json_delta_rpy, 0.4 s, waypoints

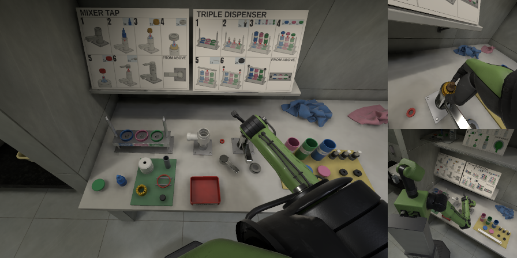R 455 -455 117, 25 5 -97, 19 -98 0, 18, tips 15 24 124, 16 70 125, 6 44 71, -10 40 63. Base. Head -25 53. Camera 117 -32 787, 55 -25 -80, -42 -91 0

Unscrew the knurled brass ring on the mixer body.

{"arm": {"position": {"x": 3.3, "y": 0.5, "z": 0.6}, "rotation": {"roll": -3.7, "pitch": 14.9, "yaw": 15.5}, "grip": 0.03, "thumb": {"thumb_x": 2.5, "thumb_y": 27.8, "thumb_z": -8.8}, "index": {"index_x": 3.5, "index_y": -28.0, "index_z": -9.9}, "middle": {"middle_x": 0.6, "middle_y": 0.1, "middle_z": -5.0}, "ring": {"ring_x": 0.0, "ring_y": 1.0, "ring_z": -5.1}}}
